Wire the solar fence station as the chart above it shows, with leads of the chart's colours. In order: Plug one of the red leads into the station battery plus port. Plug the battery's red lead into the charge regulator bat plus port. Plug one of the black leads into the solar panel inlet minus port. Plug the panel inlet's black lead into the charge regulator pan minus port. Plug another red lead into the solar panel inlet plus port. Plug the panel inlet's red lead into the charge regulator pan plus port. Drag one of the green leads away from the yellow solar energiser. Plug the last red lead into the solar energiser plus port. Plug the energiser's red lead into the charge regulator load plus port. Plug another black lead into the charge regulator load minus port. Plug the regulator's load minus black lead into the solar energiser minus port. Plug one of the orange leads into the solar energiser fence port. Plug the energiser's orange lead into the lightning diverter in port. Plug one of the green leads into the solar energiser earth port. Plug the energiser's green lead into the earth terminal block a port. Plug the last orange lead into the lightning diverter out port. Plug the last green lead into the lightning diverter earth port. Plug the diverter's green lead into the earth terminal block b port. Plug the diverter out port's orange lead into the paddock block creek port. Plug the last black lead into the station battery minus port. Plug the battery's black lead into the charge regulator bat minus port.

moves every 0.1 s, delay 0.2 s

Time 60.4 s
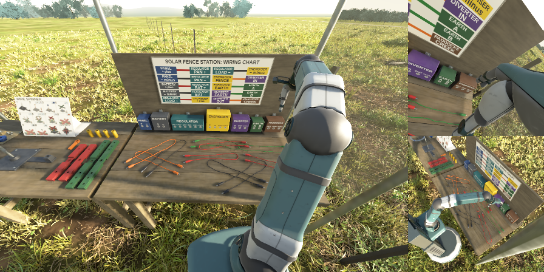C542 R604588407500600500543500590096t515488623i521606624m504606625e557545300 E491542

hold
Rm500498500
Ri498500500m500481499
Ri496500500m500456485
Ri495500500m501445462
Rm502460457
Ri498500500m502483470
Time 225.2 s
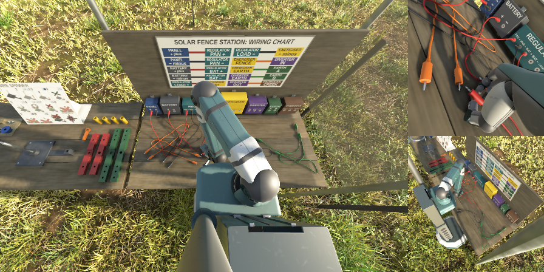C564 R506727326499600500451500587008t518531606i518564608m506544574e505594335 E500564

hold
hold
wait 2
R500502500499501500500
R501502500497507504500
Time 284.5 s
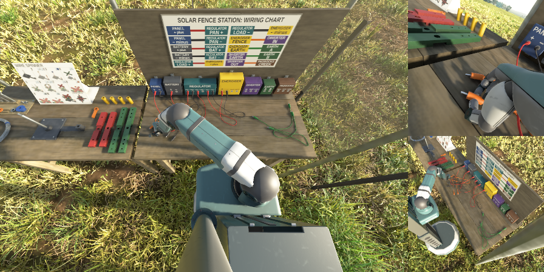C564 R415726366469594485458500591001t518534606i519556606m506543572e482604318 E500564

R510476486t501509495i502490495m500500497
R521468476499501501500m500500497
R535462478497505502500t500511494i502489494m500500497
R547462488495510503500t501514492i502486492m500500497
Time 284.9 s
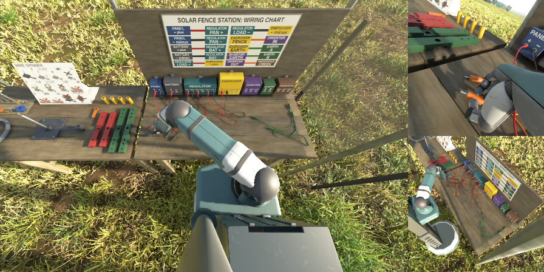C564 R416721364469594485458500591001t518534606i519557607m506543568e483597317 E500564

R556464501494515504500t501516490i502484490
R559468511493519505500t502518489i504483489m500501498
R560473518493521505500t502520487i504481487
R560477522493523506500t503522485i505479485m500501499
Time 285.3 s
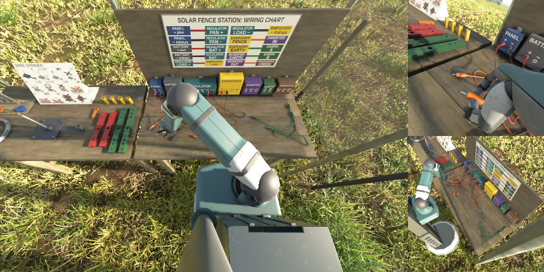C564 R434706359462591485470503595001t518534606i519556607m506543564e491577316 E500564

R561480526493524506500i505479485m500501499
R562483528493525506500
R562486529493526506500t502522486
R562488530493526507500
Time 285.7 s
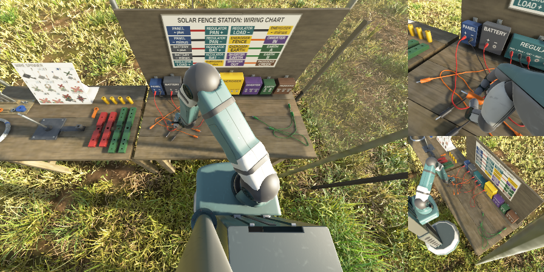C564 R458695367450586490501512599001t519535606i519556607m506545563e504565319 E500564

R563490532494527507500
R564492532494527507500
R564494532494527507500
R563496532495527507500
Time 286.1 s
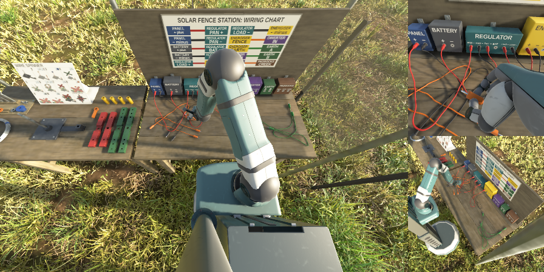C564 R482690379440580503535523591001t518535606i519556607m506545562e518560323 E500564

R563498533495526507500
R564500533495526507500
R564503533495525507500
R563505533495525507500
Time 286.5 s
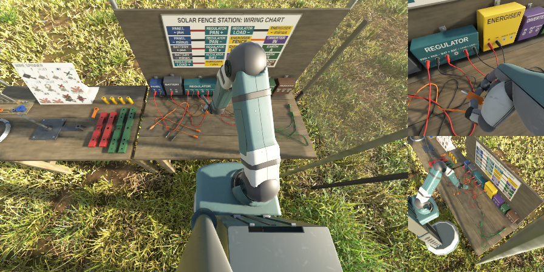C564 R506687392436574520562535570001t518535606i519556607m506545562e531559327 E500564

R562507534495524507500
R561509535495522506500
R559512536495521506500
R556515538494520506500
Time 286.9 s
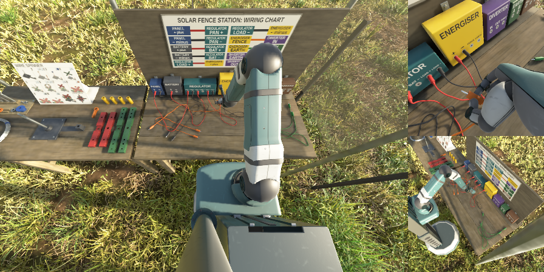C564 R531689406438569537578547541001t518535606i519556607m506545562e543563331 E500564

R549519541494517505500
R541523542493514504500
R527526540493510504500
R513525537493506503500
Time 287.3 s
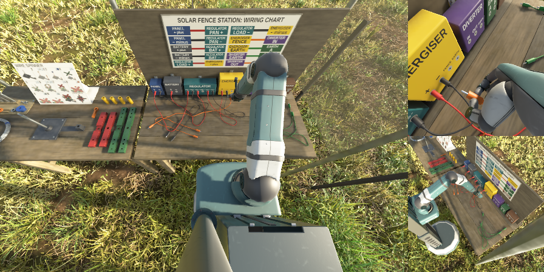C564 R553695422444568548581557514001t518535606i519556607m506545562e553574338 E500564

R501522529494502502500
R495517521495499501500
R496509511
hold
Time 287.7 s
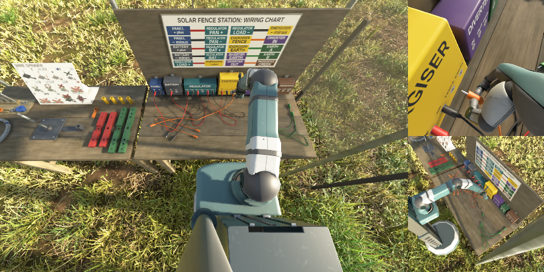C564 R560706437446570546579561500001t518535606i519556607m506545562e556593345 E500564

R500500500501500500500t501520487i504480486
Rt501516490i504483489m500500499
R500500500500500500500t500512493i503487492m500501498
R499502501498501501500t500509495i502489494m500501499
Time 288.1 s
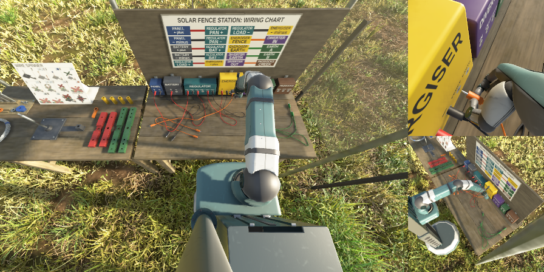C564 R559708440445571544579561500001t518535606i519556607m506545562e556598346 E500564

R499505501496502501500
R499504504496502501500m500499501
R500501507
R501498507
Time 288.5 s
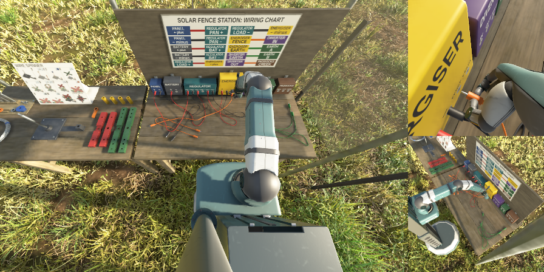C564 R558709440445572543579562497002t518534606i519557608m506546561e556600347 E500564

R502497506
Rt500512493i503487492m500500501
Rt500515492i503485491
Rt501517490i504483489
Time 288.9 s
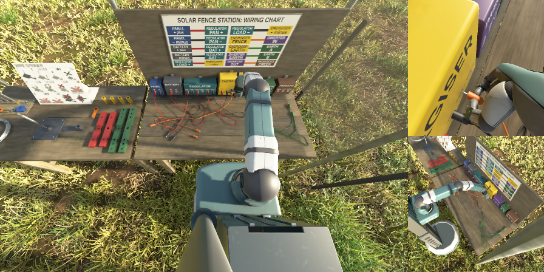C564 R559709442445572542578562495002t518534606i519557608m506545562e556603347 E500564

Rt501519488i504481487
R500499501501500500500t502522486i505479484
R500498503501501500500
R500497505502501500500
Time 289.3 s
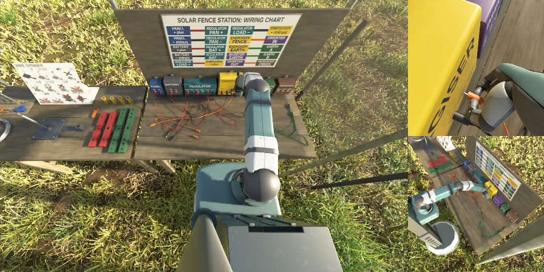C564 R559709443445573542578562495002t518534606i519556608m506545563e556604347 E500564

R500498508
R500498510
R500497511
R499497511
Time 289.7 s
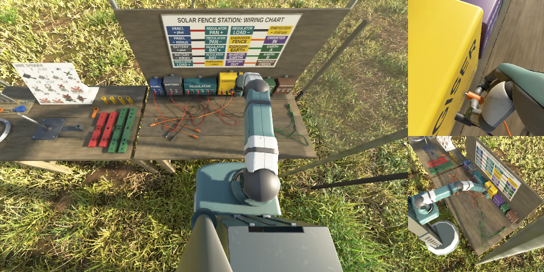C564 R559709444446572543578562495001t518535606i519557608m506545563e556604347 E500564

hold
hold
R499498508
hold
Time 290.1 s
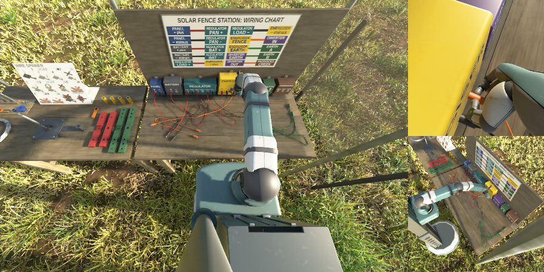C564 R559709447446572543578562495001t516535606i518557608m506545563e555607348 E500564

hold
R500498503t504516491i504483489
R500498499t501506497i501493497
R500499498t500499500i500501500
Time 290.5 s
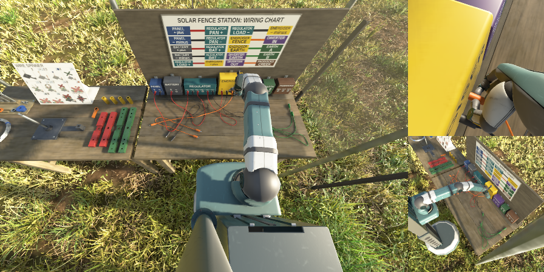C564 R559709447446572543578562494001t515535605i518557608m506545563e555607348 E500564

R500498498500500500500t500497500i500503500
R503495496t499495500i499504499
R506490492500501500500t500489501i499510499m500499505
R508480489t501493501i499510499m500499506
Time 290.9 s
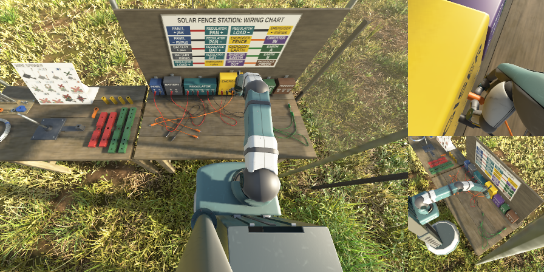C564 R559708445446571544578562495003t516534606i518559608m506545563e556605347 E500564

R506472487i499506500m500500506
R491468485502492497500i500501500m500500506
R471469481504482495500m500500505
R453478478504477493500i500499500
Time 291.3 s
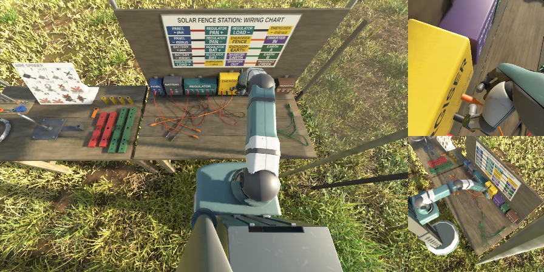C564 R561701442446571545578562494017t516525607i517570607m506544568e557594345 E500564

R443489477504476493500m500500502
R439498477504476494500
R438501477505476494500
R437502477505476494500
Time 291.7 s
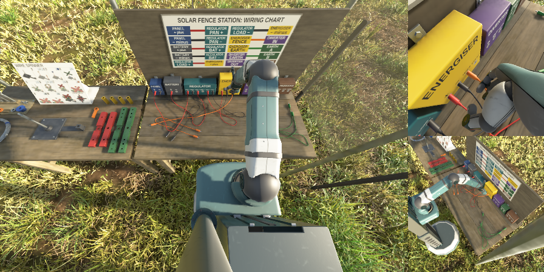C564 R545691433441574533581555522017t517525607i517569607m506544573e550579341 E500564

R436502478505477495500
R436504478504477495500
R437505478505477495500
R437506478505477495500
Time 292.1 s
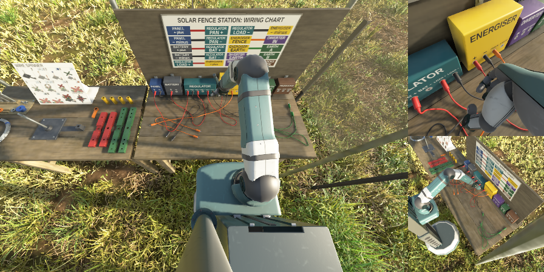C564 R519692423439577518573545552017t517525607i517569607m506544574e538574338 E500564

R437507478505477495500
R436508477506477495500
R436508477506478496500
R437508477506478496500
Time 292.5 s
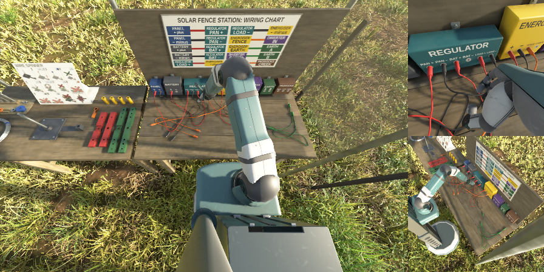C564 R494695414442581503554536576017t517525607i517569607m506544574e526574336 E500564

R437509478507478496500
R437509478507478496500
R437510478507478496500
R437511478508478496500
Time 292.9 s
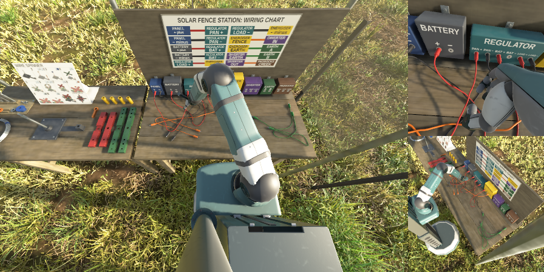C564 R468699404449585493528525593017t517525607i517569607m506544574e513577333 E500564

R437512478508478496500
R438513478509478496500
R440514478509478496500
R449515481509481497500
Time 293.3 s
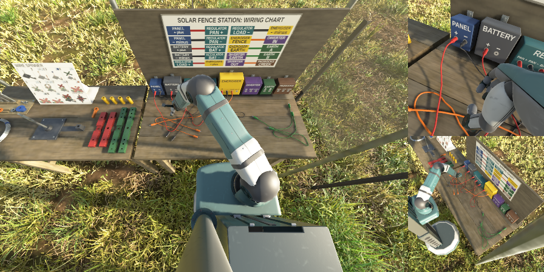C564 R443704396458590487498514599017t517525607i517569607m506544574e500585329 E500564

R461513486509484498500
R479508492506491499500
R492503496
R499500499500500500500
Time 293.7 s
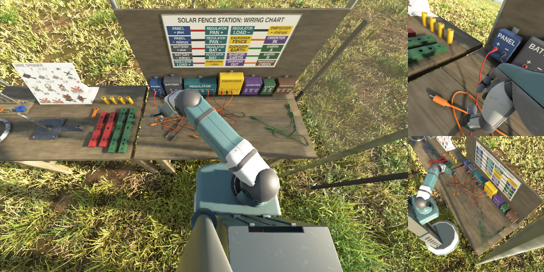C564 R424709389466593488474503596017t517525607i517569607m506544574e491595325 E500564

R500500500500500500500
hold
R499500499
R491504496500499500500
R481509492500497500500
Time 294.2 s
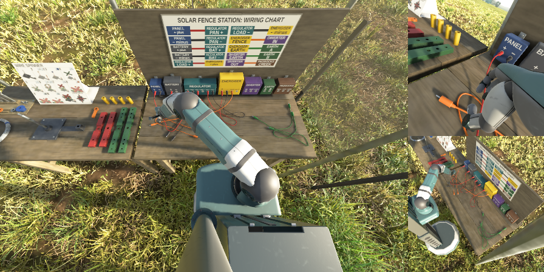C564 R420710388468594489468500595017t517525607i517569607m506544574e489596324 E500564

R474519489500496500500
R472526489500496500500
R481528492500497500500
R491523496
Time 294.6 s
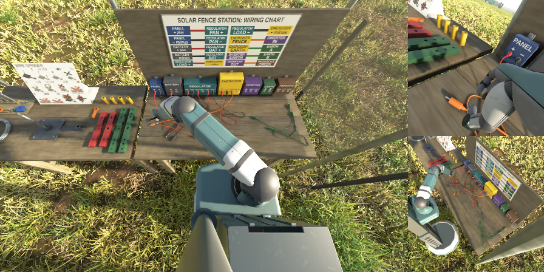C564 R413714385468594488465500594017t517525607i517569607m506544574e486602323 E500564

R498516498
R500510500
R500505500
hold
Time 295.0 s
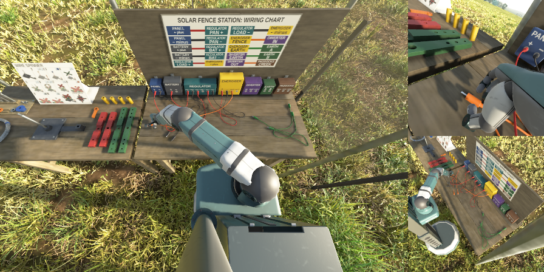C564 R408724383469594487462500593017t517525607i517569607m506544574e484614321 E500564

hold
hold
R500501500
R500502500
R501502500
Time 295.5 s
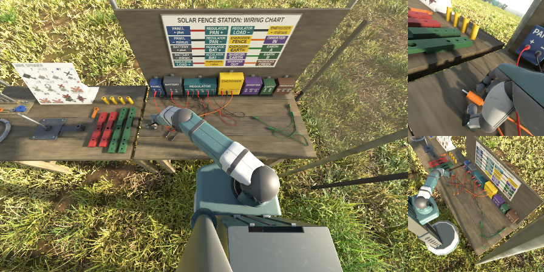C564 R408726383468594487462500593017t517525607i517569607m506544574e484615321 E500564

hold
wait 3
Rt500500499
R500501500
hold
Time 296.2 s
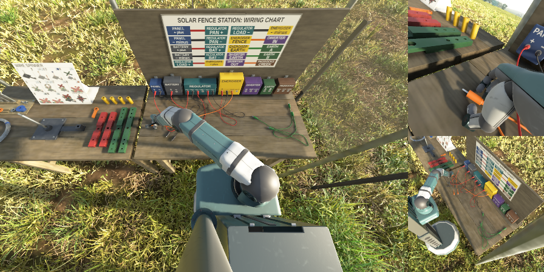C564 R408726383468594487462500593016t517525607i517569607m506544574e484616321 E500564

hold
R500501499
R500502499t500501501
hold
R500503500
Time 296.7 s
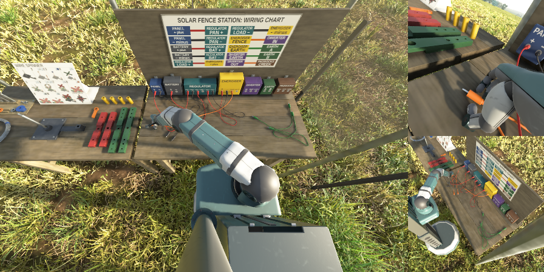C564 R408726383468594487462500593016t517525606i517569607m506544574e484616321 E500564

Rt500500501
hold
hold
Rt501504501i501495501
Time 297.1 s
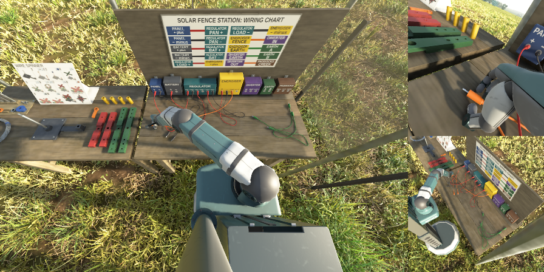C564 R408726383468594487462500593016t517526606i517569607m506544574e484616321 E500564

hold
R500503500i500495500
Rt500503500i500495500
Ri500495500
Rt500502500i501495500
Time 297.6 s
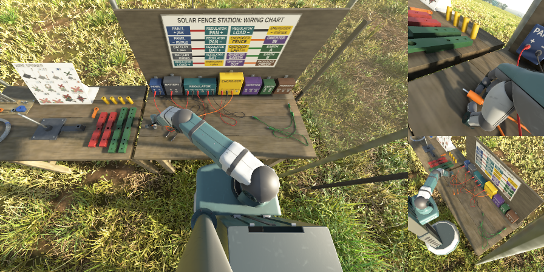C564 R408726383468594487462500593011t518528606i518564608m506544574e484616321 E500564

Rt500503500i501495500
Rt499504500i500495500
Rt499502500i499500500
Rt500507496i501493495m500500499
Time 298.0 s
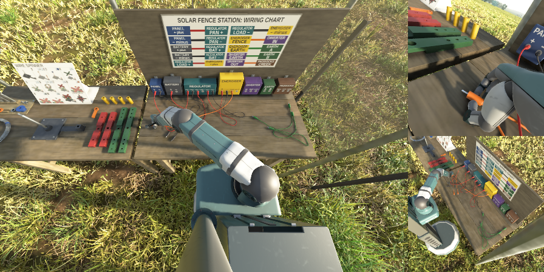C564 R408726383468594487462500593005t518531606i519558608m506544574e484616321 E500564

Rt501516491i503485490m500500497
Rt503522487i505479486
R500501500i504481487m500500497
R500496500t502522487i504479486m500500497
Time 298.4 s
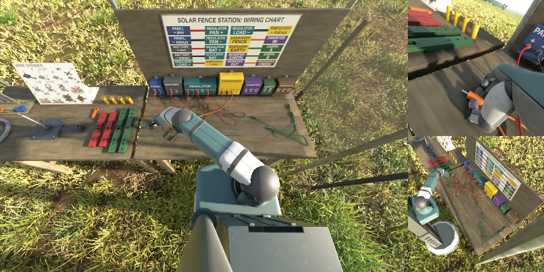C564 R408727383468594487462500593002t518533605i519557607m506544573e484616321 E500564

R501489498m500500497
R505480489t502520488i504480487m500500497
R513473479500500501500t502516491i503483489m500500497
R528470480498503501500t502512493i503487492m500500497
